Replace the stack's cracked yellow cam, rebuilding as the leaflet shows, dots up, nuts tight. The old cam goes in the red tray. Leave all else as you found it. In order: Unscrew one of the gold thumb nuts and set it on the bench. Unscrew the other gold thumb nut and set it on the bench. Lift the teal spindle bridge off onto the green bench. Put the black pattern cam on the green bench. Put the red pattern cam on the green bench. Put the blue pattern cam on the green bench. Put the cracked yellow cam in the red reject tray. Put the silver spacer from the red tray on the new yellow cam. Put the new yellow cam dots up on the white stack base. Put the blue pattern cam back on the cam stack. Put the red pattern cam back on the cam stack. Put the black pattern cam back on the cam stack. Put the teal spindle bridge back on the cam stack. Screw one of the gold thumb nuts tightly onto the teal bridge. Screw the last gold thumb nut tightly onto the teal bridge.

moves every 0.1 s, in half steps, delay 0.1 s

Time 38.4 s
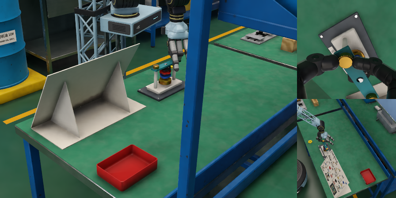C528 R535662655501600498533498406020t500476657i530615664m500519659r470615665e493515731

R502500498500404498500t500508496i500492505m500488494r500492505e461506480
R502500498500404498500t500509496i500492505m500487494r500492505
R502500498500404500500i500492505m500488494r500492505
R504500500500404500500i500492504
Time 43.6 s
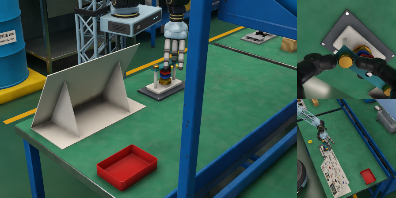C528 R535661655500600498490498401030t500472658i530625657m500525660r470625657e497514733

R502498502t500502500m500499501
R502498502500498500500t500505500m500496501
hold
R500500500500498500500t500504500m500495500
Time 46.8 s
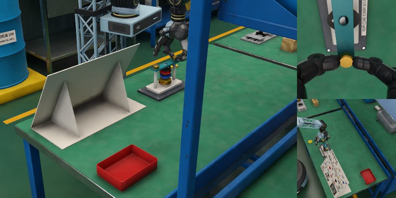C528 R536660656499600503435498576019t500477657i530598675m500519660r470598675e457528710

hold
hold
Ri500509495m500487494r500509495
hold
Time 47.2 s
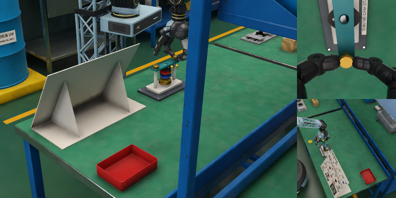C528 R536660656499600502435498576019t500477657i530598675m500519660r470598675e457528710

Ri500509495r500509495
Ri500509494r500509494
Ri500509494r500509494
Ri500508494r500508494
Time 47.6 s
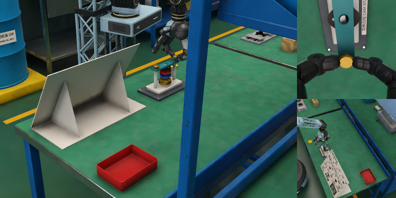C528 R536660656499600502435498576019t500477657i530610669m500519660r470610668e457528710

Ri500508494r500508494
Ri500508494r500508494
hold
hold
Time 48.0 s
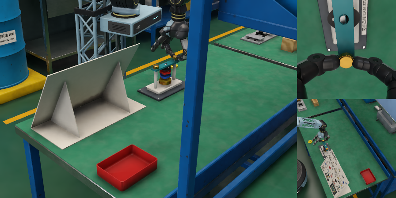C528 R536660656499600502435498576019t500477657i530620661m500519660r470621661e457528710

R512492505e502502498
R528488511500502500500
R555502522500504500500
R575526529
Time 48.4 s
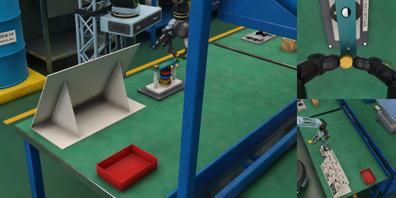C528 R540658657499600502436498577019t500477657i530622660m500519660r470622659e458528710

R581554529500502500500
R573570523
R561582519500498500500
R553588514
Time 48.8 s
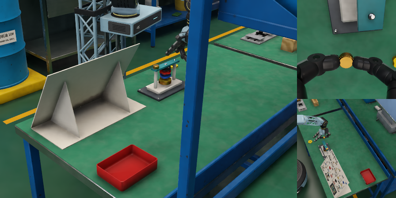C528 R555670663499600503437497578019t500477657i530622660m500519660r470622660e469533703

R539592512498496500500
R528590511
R514566507
R504538504500500498500
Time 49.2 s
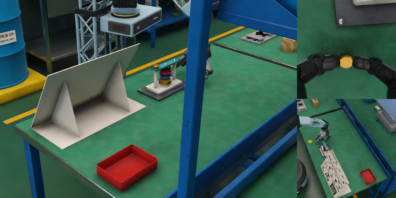C528 R563689665498600503436497576019t500477657i530622660m500519660r470622660e480543694

R498512500
hold
hold
hold
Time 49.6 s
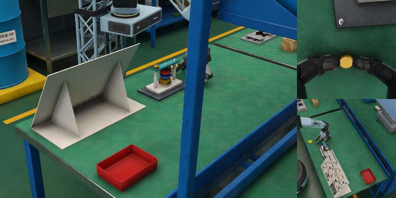C528 R563691665499600503436497576019t500477657i530622660m500519660r470622660e482546692

Rt500506498i500502498m500490496r500502498
Rt500502499i500501499m500496499r500501499
Rt500499500i500499500m500499500r500499500
Rm500500499
Ri500501499m500501499r500501499
Rt500499499i500504497r500504497
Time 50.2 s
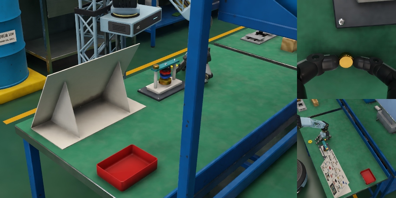C528 R563691665499600503436498576022t500476658i530618663m500521661r470618663e482545692

R500498500t500497499m500503499
R500494500t500493500i500505496m500506500r500505496
R500480500t500494500i500504497m500506500r500504497
R500462500500508500500t500497501i500503497e487482513
